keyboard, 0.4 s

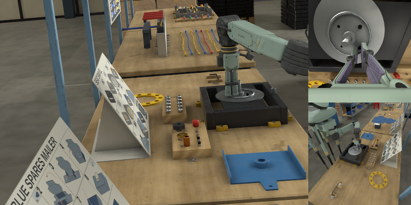R 242 521 1761, 0 100 0, 0 0 -100, 8. Base. Camera 614, -3 29 96, 100 9 0

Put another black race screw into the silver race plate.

> z15
